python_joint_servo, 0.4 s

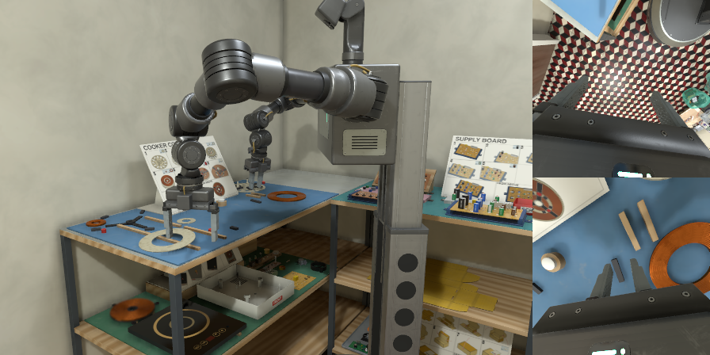R joints 92 71 -119 126 -71 -26 13, 365 -471 915, 13 -16 -98, -77 -64 1, 32. L joints 103 38 -124 107 -63 3 -126, 500 301 959, 0 0 -100, -98 20 0, 110. Torso joints 811. Base. Camera 303 1316 1312, 1 -98 -20, -100 -1 -1
right.servo_j([1.612, 1.245, -2.074, 2.201, -1.232, -0.454, 0.228])
right.gripper.move(0.032)
left.servo_j([1.795, 0.665, -2.157, 1.859, -1.095, 0.045, -2.192])
left.gripper.move(0.110)
torso.move(0.811)
base.move(0.000, 0.000, 0.000)

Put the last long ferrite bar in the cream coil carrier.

right.servo_j([1.529, 1.183, -2.077, 2.203, -1.164, -0.532, 0.186])
left.servo_j([1.795, 0.666, -2.157, 1.859, -1.095, 0.045, -2.193])
